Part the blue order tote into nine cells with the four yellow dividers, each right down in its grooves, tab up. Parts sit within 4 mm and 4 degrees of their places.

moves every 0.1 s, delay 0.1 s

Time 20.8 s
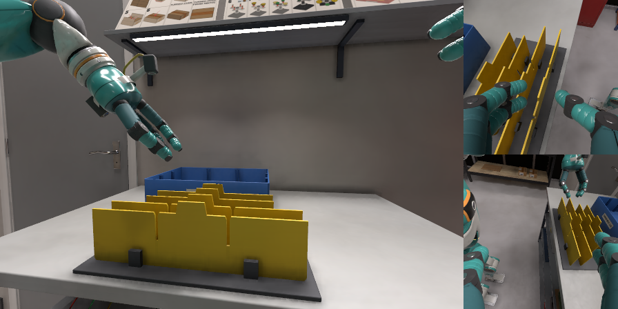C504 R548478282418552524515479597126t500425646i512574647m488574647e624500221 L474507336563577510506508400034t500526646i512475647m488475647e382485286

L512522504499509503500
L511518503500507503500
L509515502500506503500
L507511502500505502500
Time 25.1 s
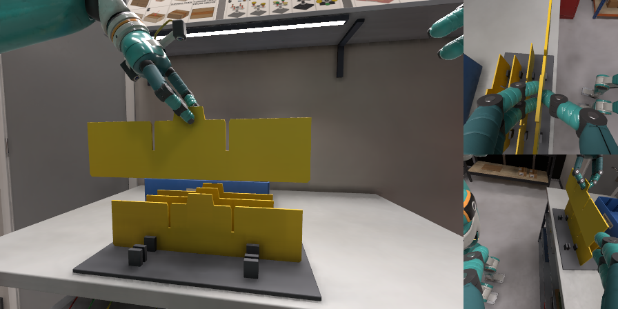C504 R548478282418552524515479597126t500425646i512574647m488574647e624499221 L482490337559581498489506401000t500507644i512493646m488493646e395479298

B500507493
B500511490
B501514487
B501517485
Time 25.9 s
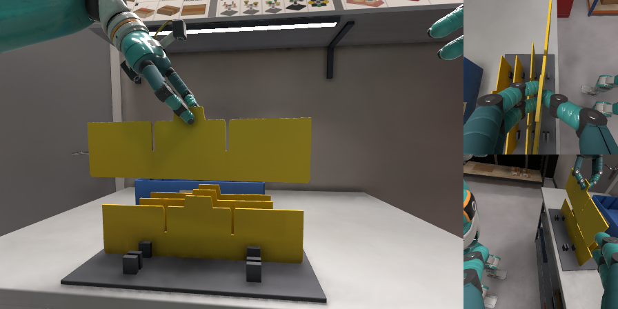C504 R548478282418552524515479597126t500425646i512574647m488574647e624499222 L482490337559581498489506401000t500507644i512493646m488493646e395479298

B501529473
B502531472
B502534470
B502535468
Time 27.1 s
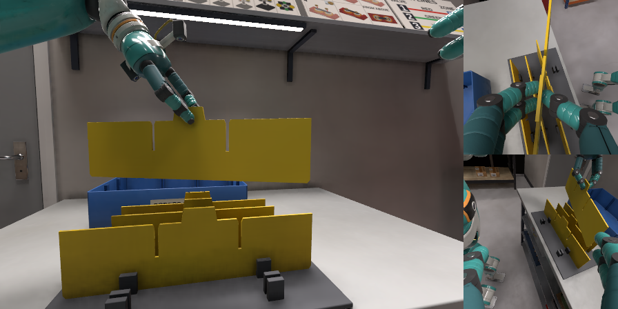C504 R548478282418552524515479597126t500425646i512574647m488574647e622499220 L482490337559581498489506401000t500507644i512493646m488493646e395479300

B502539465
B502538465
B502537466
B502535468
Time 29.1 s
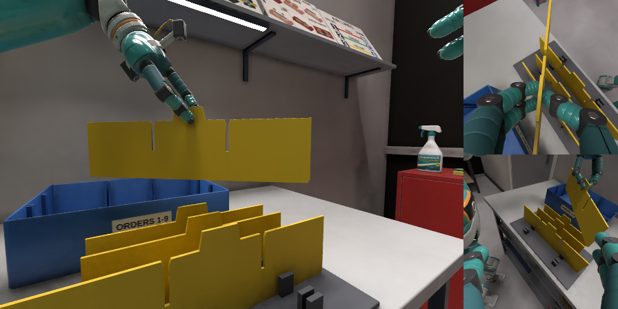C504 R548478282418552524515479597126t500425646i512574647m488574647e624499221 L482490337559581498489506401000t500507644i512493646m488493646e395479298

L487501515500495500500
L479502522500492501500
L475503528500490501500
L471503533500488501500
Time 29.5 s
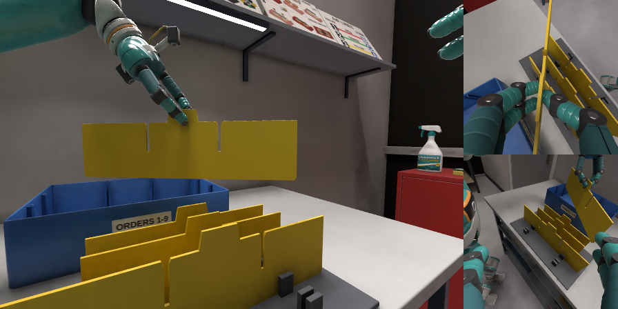C504 R548478282418552524515479597126t500425646i512574647m488574647e624499221 L476491344558581503497506400000t500507644i512493646m488493646e393478296

L469503536500487501500
L467503537500487501500
L467503537500487501500
L467503537501487501500
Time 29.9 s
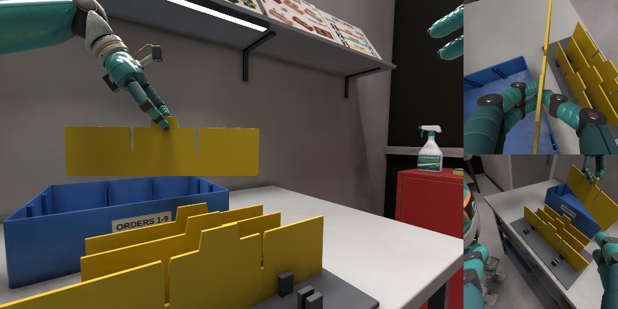C504 R548478282418552524515479597126t500425646i512574647m488574647e624499221 L464492358556582512513505401000t500507644i512493646m488493646e392477296

L468503537501487501500
L468503537500487501500
L468503537500487501500
L468503537501487501500
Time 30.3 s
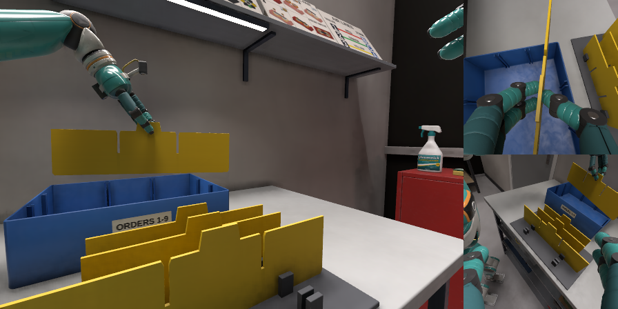C504 R548478282418552524515479597126t500425646i512574647m488574647e624499221 L448494376551583523534505406000t500507644i512493646m488493646e396475298

L469504536501487501500
L472505532500488501500
L477506528500490501500
L485509519501494501500
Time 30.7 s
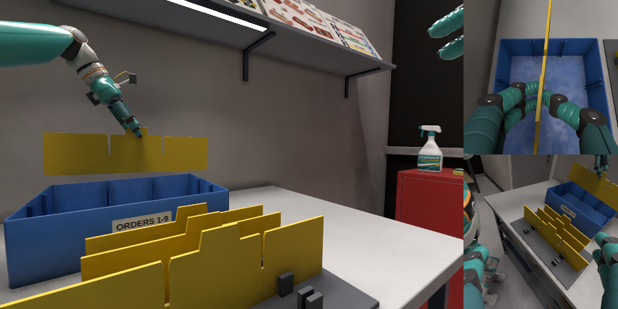C504 R548478282418552524515479597126t500425646i512574647m488574647e624499221 L434496391546583532550505414000t500507644i512493646m488493646e404471302

L492511510501497501500
L496508504
hold
hold
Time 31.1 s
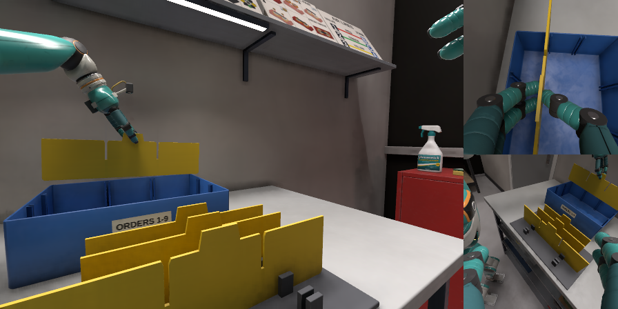C504 R548478282418552524515479597126t500425646i512574647m488574647e624499221 L431499395544583534554507416000t500507644i512493646m488493646e405472303

L501499500500499500500
hold
L500500500
L500500499t500474484m500524486
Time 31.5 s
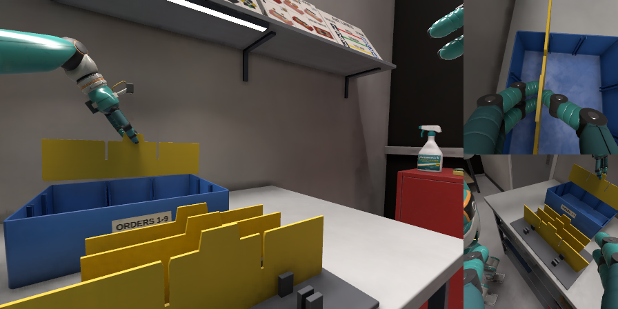C504 R548478282418552524515479597126t500425646i512574647m488574647e624499221 L431499395543583535554507416000t500507644i512493646m488493646e405472303

L500499497499500500500
L500499496499500501500
L501502497
L500505499
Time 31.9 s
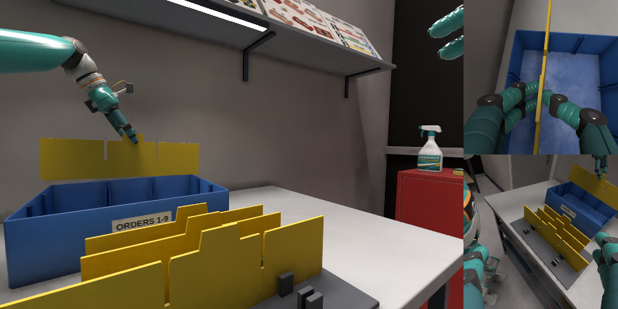C504 R548478282418552524515479597126t500425646i512574647m488574647e624499221 L431499394543584534554506416000t500507644i512493646m488493646e404472302

L500506500
L500508500
L500509500
L500508500
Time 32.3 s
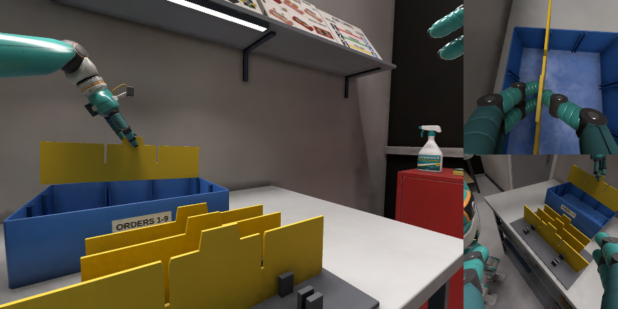C504 R548478282418552524515479597126t500425646i512574647m488574647e624499221 L431503394542584534554506416000t500507644i512493646m488493646e403474302

L503505501
L504503502
L503503502500500499500
L500504500501500498500
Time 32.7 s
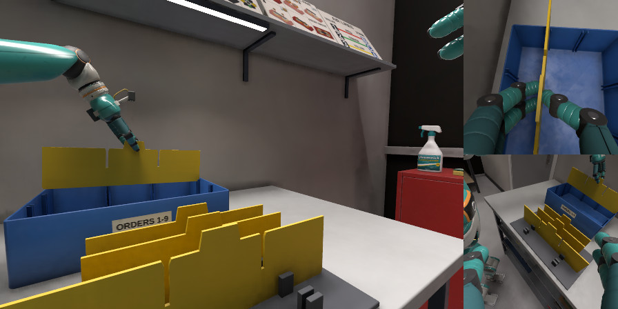C504 R548478282418552524515479597126t500425646i512574647m488574647e624499221 L432505395543584534554506416000t500507644i512493646m488493646e404475302

L498506499501500498500
L497506499501500498500
L498507498501500498500e491503495
L498506498e491503495
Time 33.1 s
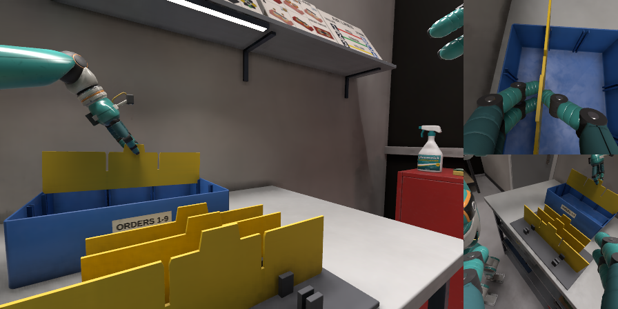C504 R548478282418552524515479597126t500425646i512574647m488574647e624499221 L432508394545582535555505416000t500507644i512493646m488493646e401478301

L498504499501500499500
hold
hold
L500499500
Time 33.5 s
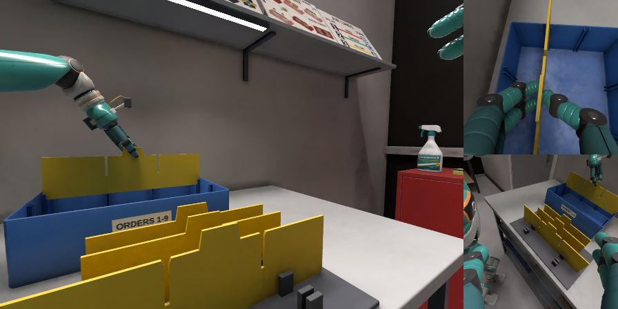C504 R548478282418552524515479597126t500425646i512574647m488574647e624499222 L431509394546581536555506416000t500507644i512493646m488493646e399478300

L500501500
L500509500
L500519500
L500527500
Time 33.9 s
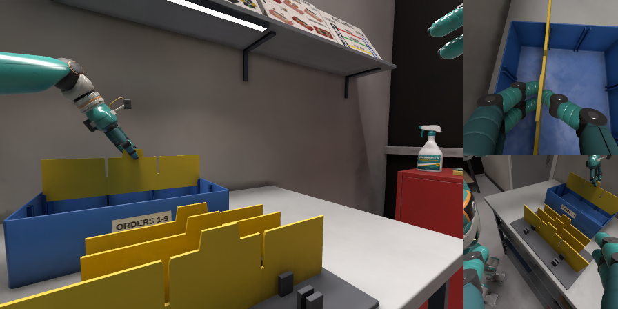C504 R548478282418552524515479597126t500425646i512574647m488574647e624499222 L431512394546581536555506417000t500507644i512493646m488493646e399479300

L500530500
L500532500501501500500
L500531500
L500526500
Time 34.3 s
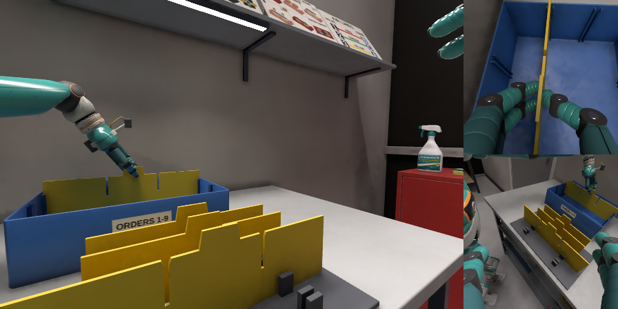C504 R548478282418552524515479597126t500425646i512574647m488574647e624499222 L431526394547581536554506416000t500507644i512493646m488493646e398488298

L500520500
L500511500
L500504500
hold
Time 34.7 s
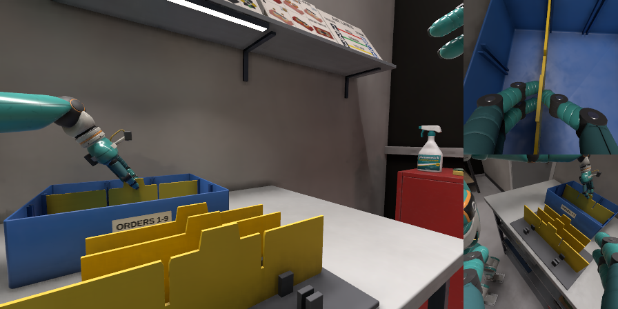C504 R548478282418552524515479597126t500425646i512574647m488574647e624499222 L431531394547581536554506416000t500507644i512493646m488493646e398490298

hold
Lt500486493i500512494m500513494
L500501500t500501500i500501500m500501500
Lt500501500i500499500m500499500
L500500500t500502500i500497500m500497500
L500499500t500503500i500496500m500496500
L500496500t500508500i500492500m500492500
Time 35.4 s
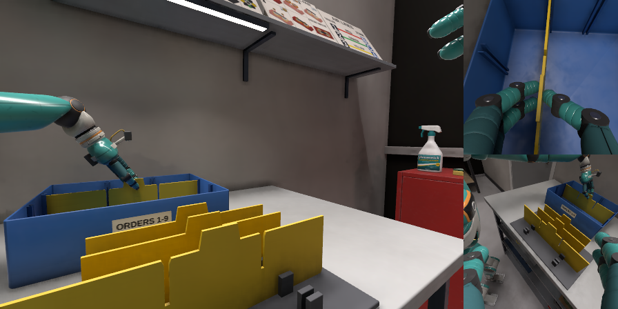C504 R548478282418552524515480597126t500425646i512574647m488574647e624499222 L431531394547581536554506416003t500510645i512490646m488490646e398490298

L500488500t500515500i500486500m500486500
L501479499
L504469495
L508465490500500501500
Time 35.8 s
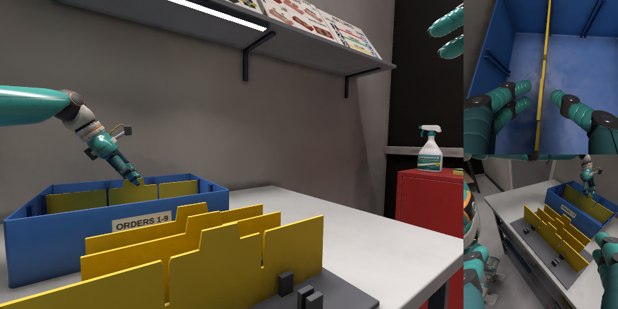C504 R548478282418552524515479597126t500425646i512574647m488574647e624499222 L431525393547581536554506416029t500524645i512478646m488478646e397487298

L518471478500500502500e481487489
L527482467499500502500
L531490460498500502500
L533492460498500502500
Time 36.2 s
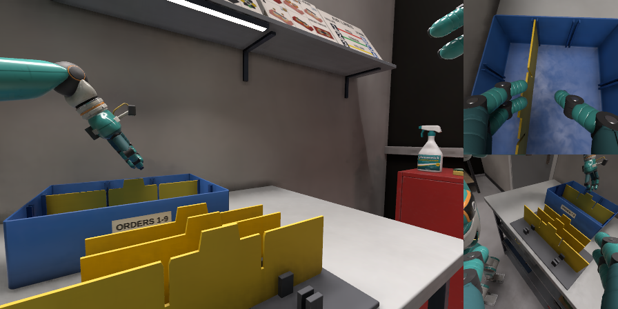C504 R548478282418552524515479597126t500425646i512574647m488574647e624500221 L440514383544582536554508416033t500526645i512476646m488476646e388483292

L534493460498501502500
L533494460498501502500
L533496459498500502500
L533498459498500502500
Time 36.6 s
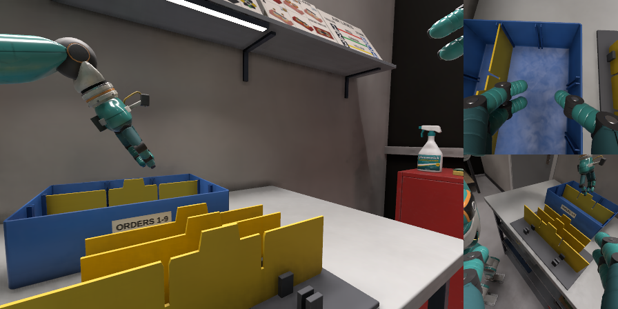C504 R548478282418552524515480597126t500425646i512574647m488574647e624500221 L454511365541585534554508416033t500526645i512476646m488476646e384481289

L533500460498501502500e501495501
L533500460498501502500
L533502460498500502500
L533504460498500502500
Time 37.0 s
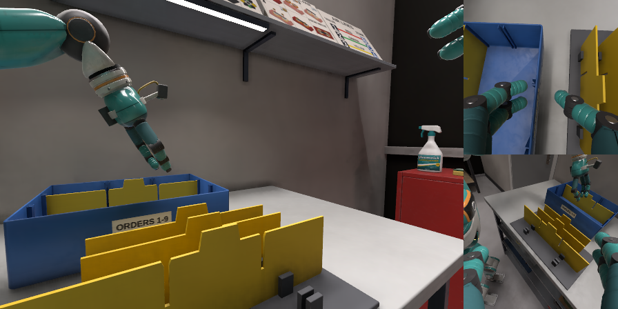C504 R548478282418552524515479597126t500425646i512574647m488574647e624500221 L469511347538587532553508416033t500526645i512476646m488476646e385480290

L533505460498500503500
L533506460498500503500
L533508460498500502500
L532508461498500502500
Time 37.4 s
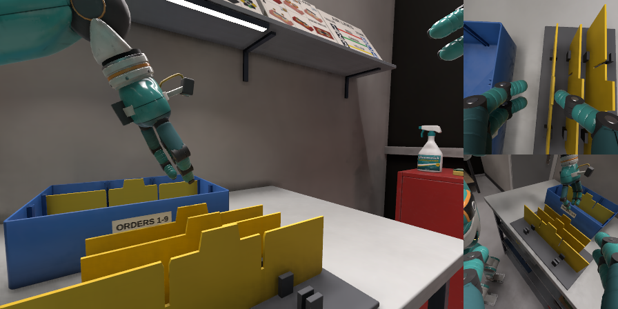C504 R548478282418552524515479597126t500425646i512574647m488574647e624500221 L483513330534589530553508416033t500526645i512476646m488476646e394482296

L529508465498500502500
L525507469498501502500
L520506476
L514504484499500501500
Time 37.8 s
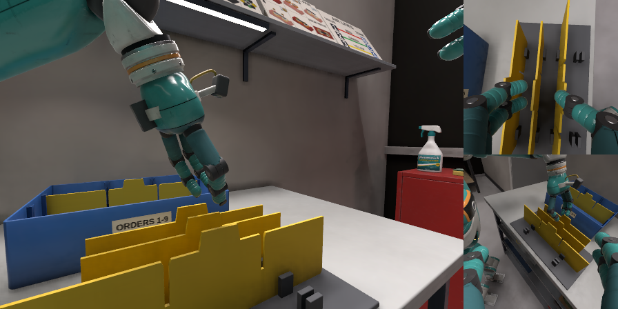C504 R548478282418552524515479597126t500425646i512574647m488574647e624499221 L495517315532591528553508415033t500526645i512476646m488476646e405485302

L507502492
L502500497
hold
hold
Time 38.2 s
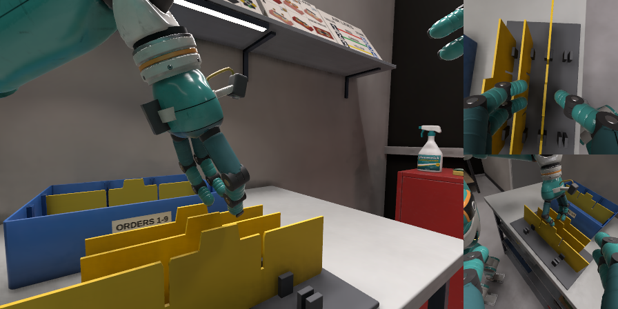C504 R548478282418552524515479597126t500425646i512574647m488574647e624500221 L497517312531591527553508415033t500526645i512476646m488476646e408486304

L499506497t500497500i500503500m500503500
L497513494t500496500i500504500m500504500
L497520495500501500500i500504500m500504500e493507496
L498522498t500496500i500504500m500504500
